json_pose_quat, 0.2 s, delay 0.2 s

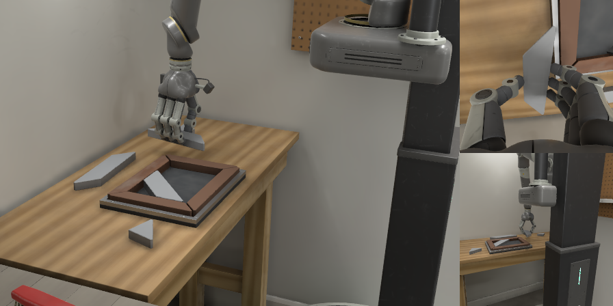R 558 -58 80, 0 0 -100, 21 98 0, 45, tips 0 -36 175, 30 33 178, 0 33 178, -30 33 178. Camera -153 1428 639, 33 -88 -35, -93 -36 3
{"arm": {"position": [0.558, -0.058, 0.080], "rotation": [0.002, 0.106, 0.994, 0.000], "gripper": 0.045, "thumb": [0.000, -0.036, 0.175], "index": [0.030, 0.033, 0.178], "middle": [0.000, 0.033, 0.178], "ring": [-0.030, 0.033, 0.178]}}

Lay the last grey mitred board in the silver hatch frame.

{"arm": {"position": [0.491, 0.036, 0.080], "rotation": [0.000, 0.295, 0.955, -0.001], "gripper": 0.031, "thumb": [0.000, -0.019, 0.171], "index": [0.030, 0.023, 0.176], "middle": [0.000, 0.023, 0.176], "ring": [-0.030, 0.023, 0.176]}}
